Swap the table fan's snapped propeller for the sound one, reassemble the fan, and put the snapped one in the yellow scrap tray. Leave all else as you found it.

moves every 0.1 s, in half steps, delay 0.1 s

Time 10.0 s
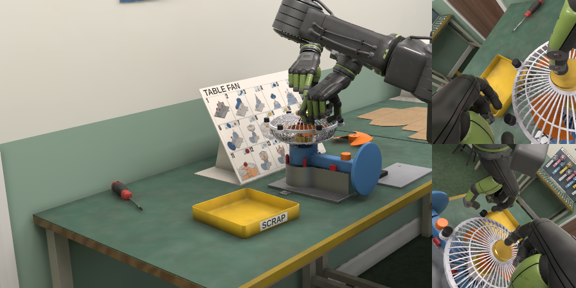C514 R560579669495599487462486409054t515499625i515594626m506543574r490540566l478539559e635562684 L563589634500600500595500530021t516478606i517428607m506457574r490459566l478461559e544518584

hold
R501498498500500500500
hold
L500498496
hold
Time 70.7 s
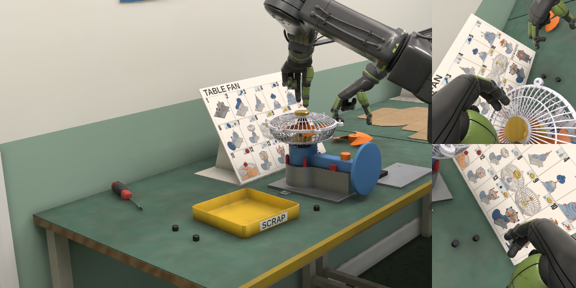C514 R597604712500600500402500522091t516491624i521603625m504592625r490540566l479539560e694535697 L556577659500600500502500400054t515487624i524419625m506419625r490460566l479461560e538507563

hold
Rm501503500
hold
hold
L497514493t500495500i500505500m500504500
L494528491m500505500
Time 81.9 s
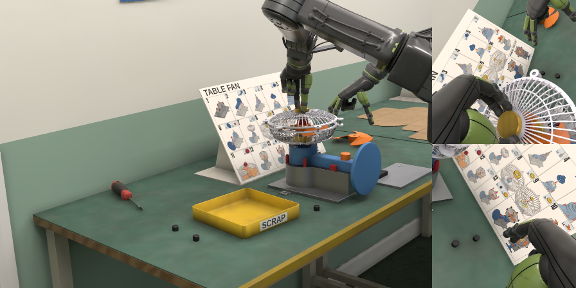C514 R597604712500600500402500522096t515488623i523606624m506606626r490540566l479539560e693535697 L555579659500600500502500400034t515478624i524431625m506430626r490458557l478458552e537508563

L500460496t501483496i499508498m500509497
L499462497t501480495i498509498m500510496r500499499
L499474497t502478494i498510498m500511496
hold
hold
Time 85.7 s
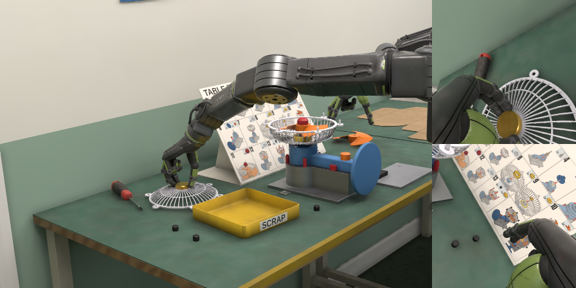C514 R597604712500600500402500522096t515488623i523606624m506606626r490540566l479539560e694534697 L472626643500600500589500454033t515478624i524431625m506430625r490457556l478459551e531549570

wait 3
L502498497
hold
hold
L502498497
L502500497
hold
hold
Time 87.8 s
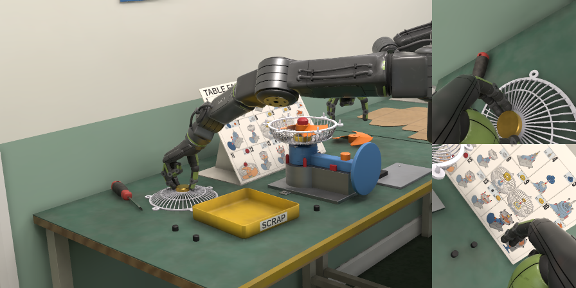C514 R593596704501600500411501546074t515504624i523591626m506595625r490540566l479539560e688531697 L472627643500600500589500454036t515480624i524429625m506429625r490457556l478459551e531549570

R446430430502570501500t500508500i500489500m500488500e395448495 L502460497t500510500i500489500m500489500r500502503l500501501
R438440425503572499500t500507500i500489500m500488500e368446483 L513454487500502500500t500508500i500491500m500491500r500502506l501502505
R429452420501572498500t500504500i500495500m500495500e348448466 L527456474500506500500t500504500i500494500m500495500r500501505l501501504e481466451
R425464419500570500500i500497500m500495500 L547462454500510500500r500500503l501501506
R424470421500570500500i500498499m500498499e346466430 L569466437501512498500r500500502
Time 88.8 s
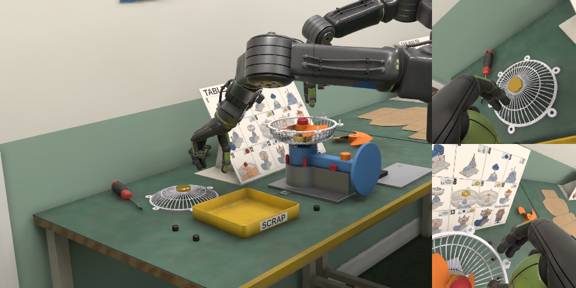C514 R558579665500600500519500598039t515520624i524574625m506576625r490540566l479539559e620520668 L497607619499600501580502440055t515488624i524419625m506419625r490459564l478461559e526532529

R476518469500536500500e452550457 L547478461499516497500
R489510487499520502500 L527488479
R499502495
L504498500498502499500
hold
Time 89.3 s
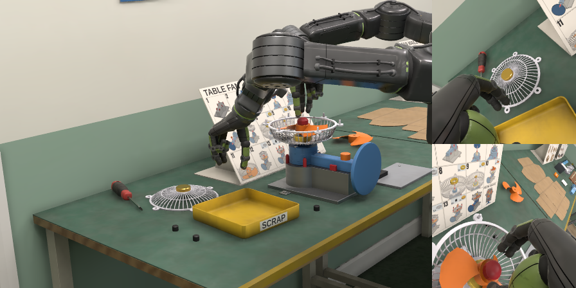C514 R553583659500600500542500591043t515517624i523576625m506576625r490540566l479539559e614526662 L506604612500600501574500433055t515488624i524419625m506419625r490459566l479461559e528531521

L503498499
hold
hold
R503498502
R504498505 L505496503
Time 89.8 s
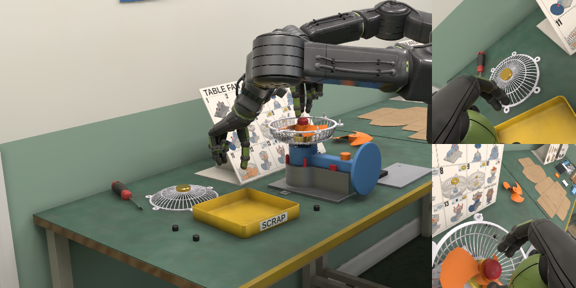C514 R553583659500600500541500591043t515517624i523576625m506576625r490540566l479539559e614526662 L506604612500600500574500432055t515488624i524419625m506419625r490459566l479461559e528531521

hold
R506498501
hold
hold
R504512498t500505500i500495500m500495500
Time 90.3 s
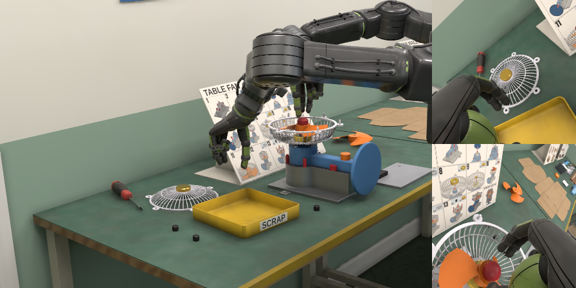C514 R554583660500600500541500591043t515517624i523576625m506576625r490540566l479539559e614526663 L506603612500600500573500432055t515488624i524419625m506419625r490459566l479461559e528531522

R505526496e493524500 L502498501
R504528498m500495500e493534503
R503520499t500503500i500496500m500495500e495528501
Rt499503500i500496500m500495500
R505500499i500496500m500495500
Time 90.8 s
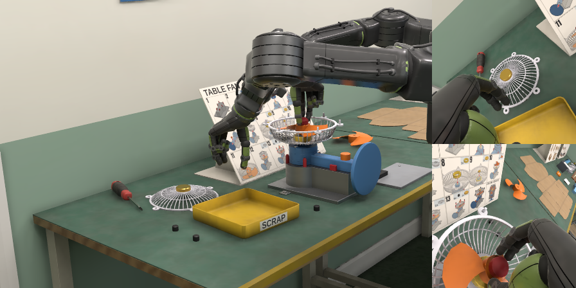C514 R554589659500600500541500591030t515523624i523569625m506569625r490540566l479539559e613532664 L506604612500600500573500432055t515488624i524419625m506419625r490459566l479461559e528531522

Rt500503500i500496500m500495500
Rt500503500i500496500m500495500
Rt500503500i500495500m500500499
Rt500499500i500499500m500499499
Rt501506499i500498499m500496498r500500499l500500499
R503498499500498500500t501511497i499495498m500493498r500500497l500500497
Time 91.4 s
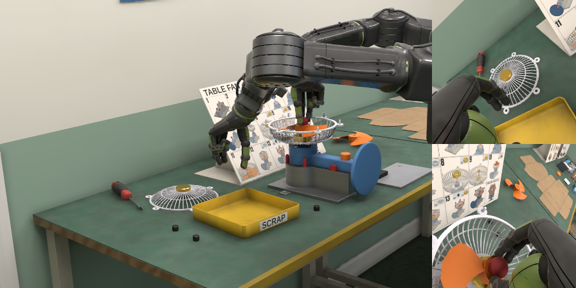C514 R554589659500600500541500591025t515525624i524566626m506565625r490540566l479539559e614532664 L506604612500600500573500432055t515488624i524419625m506419625r490459566l479461559e528531522

R503498499500486500500
R503498499500470500500t501510498i499494499r500500497
R504498500500452500500r500500497l501500498e522482525
R504498500500434500500l501501498
R504498500500418500500t499510497r500500497l501501498e546476544
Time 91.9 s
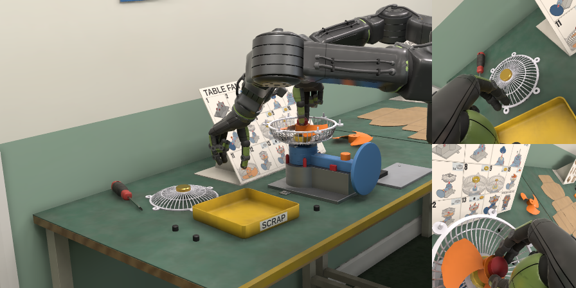C514 R554589659500600500507500600023t516527624i523565626m506564625r491540561l479539555e619528670 L506603612500600500573500432055t515488624i524419625m506419625r490459566l479461559e528531522

R504498500498406499500r500500497l500500498 L503498499
R504500500498402499500
R504498500497402501500t499511497i499493498m500494498r499501498l500500498
R504498500497402501500t499513497m500493498
R504500500497402501500t499514497i499492498m500492498r499501498
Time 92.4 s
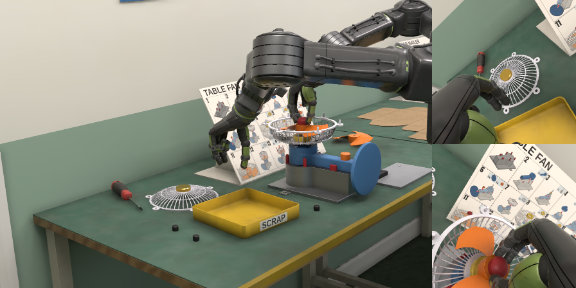C514 R554588659501600500425500566022t516527624i524565625m506564625r490540558l479540553e636527685 L506604612500600500573500432055t515488624i524419625m506419625r490459566l479461559e528531522

R504500500499406502500t499515496i499492497r500501499l500501499e562516537
R504500500499412502500r500501499
R504500500498416499500m499492497l500501499
R502500501498422499500
R502500501497426501500r500501499l500501499
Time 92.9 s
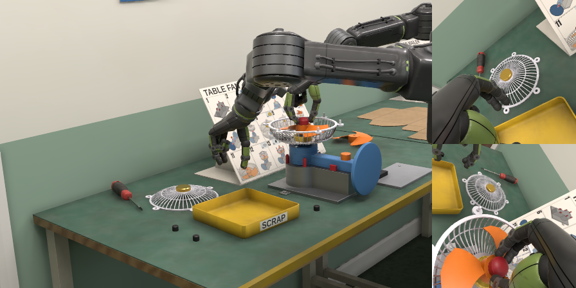C514 R554588659500600501401501489022t515528624i524565625m506564625r490541557l478541551e648533692 L506604612500600500574500432055t515488624i524419625m506419625r490459566l479461559e528531521

R502498504497426501500e496534502
R502498504498426499500
R502498501500420500500
R500498500500410500500e447540475
R500498500500404500500
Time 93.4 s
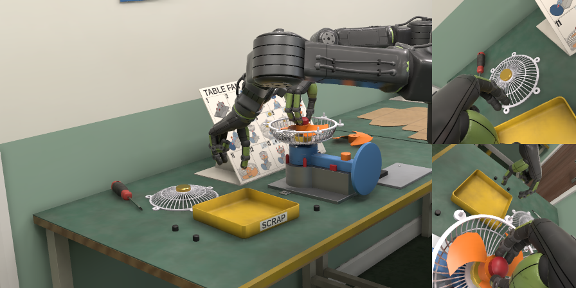C514 R554588660501600500435501424022t515528624i524565625m506564625r490542556l478542551e641543690 L506603612500600500574500432055t515488624i524419625m506419625r490459566l479461559e528531521

R500498500500402500500e413514447
R502498501500404500500
R502498501500414500500
R503498499500430500500
R503498499502448501500
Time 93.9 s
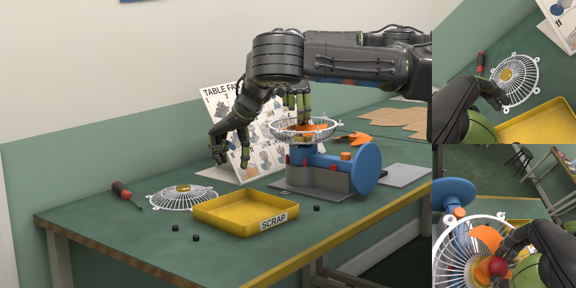C514 R553588660500600499511499401022t515528624i524565625m506564625r490542556l478542551e620544674 L506604612500600500574500432055t515488624i524419625m506419625r490459566l479461559e528531522

R503498502503466499500
R503498502503484499500
hold
hold
R504496500503506499500t500512497m500493498r500501500
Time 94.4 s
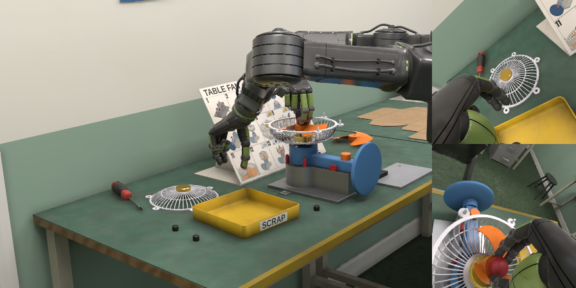C514 R553588660500600499526499404022t515528624i524565625m506564625r490542556l478542551e615543668 L506604612500600500573500432055t515488624i524419625m506419625r490459566l479461559e528531522

R504494500503512499500t500505499i500497499m500497499
R506494501500526500500t500499500i500501500m500501500r500499500e527498533
R506494501500544500500t500497500i500503500m500503500r500499500
R506496501502564501500t501496500i500505500m500505500
R505498499502578501500t501494500i500506500m500507499r500499504l500499503e577504566
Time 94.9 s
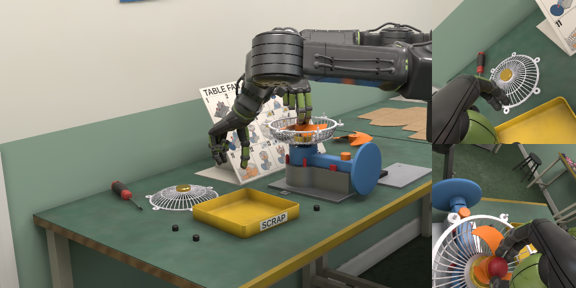C514 R554588660500600501493501400028t514524624i524568625m506568626r490542556l478542551e625544679 L506604612500600500573500432055t515488624i524419625m506419625r490459566l479461559e528531522

R505498499499590502500t501497500i500505500
R505498499499598502500t500498500m500503500r500499507l501498506
R505498499499596502500l500499503e576474541
R504496498499590502500r500500504e559452526
R503496499499584502500l500500502
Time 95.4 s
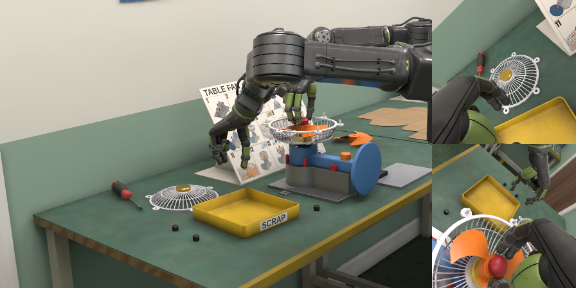C514 R554588660501600501420501441037t515521624i524573625m506573625r490540563l478540556e645538692 L506604612500600500573500432055t515488624i524419625m506419625r490459566l479461559e528531521

R504498498501576503500r500500502e522442502
R504498498502572501500
R503498499500572500500r500500502l500500502e496462491
R503498499499572502500e487500494
R503498499500576500500e477524495
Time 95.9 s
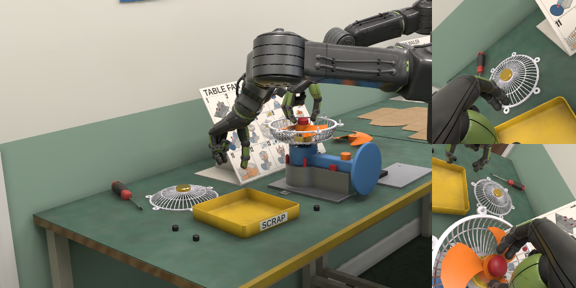C514 R554588660500600501400500506037t515521624i524573625m506573625r490541566l478540559e647528691 L506603612500600500574500432055t515488624i524419625m506419625r490459566l479461559e528531521

R503498499500586500500l501499501
R501498498502596501500
R501498498502600501500
R501498498502600501500
R503498499501602498500e423494442
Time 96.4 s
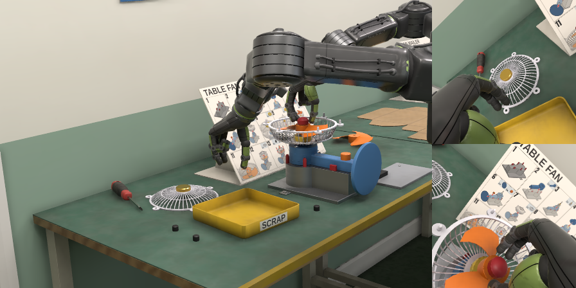C514 R554588659499600500441499581037t515521624i524573625m506573625r490541566l479539560e632528683 L506604612500600500574500432055t515488624i524419625m506419625r490459566l479461559e528531522

R503498499501602498500e426488434
R503496499501600498500
R504496498500600500500
R504498498500592500500
R503498499501580498500
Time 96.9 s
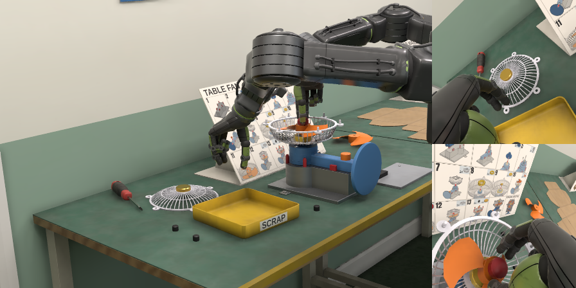C514 R554588659499600500530500595037t515521624i524573625m506573625r490541566l479539560e615531666 L506604612500600500574500432055t515488624i524419625m506419625r490459566l479461559e528531522

R503498499500560500500e467516459
R503498499500542500500e479500466
R504498500500522500500
hold
hold
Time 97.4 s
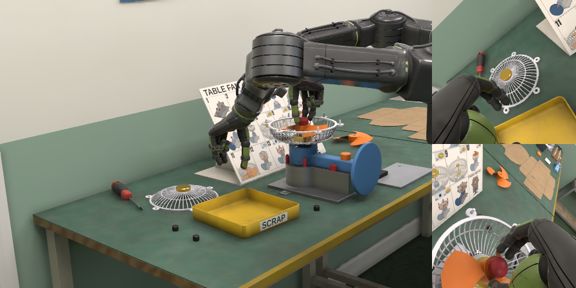C514 R554588659500600500560500580037t515521624i524573625m506573625r490541566l479539560e611532660 L506604612500600500573500432055t515488624i524419625m506419625r490459566l479461559e528531522

hold
R503502499t500504500i500496500m500495500
R503504499
R504502500500498500500m500495500
R504500500500496500500t500503501i500496501m501495500
Rt500503501m501495500
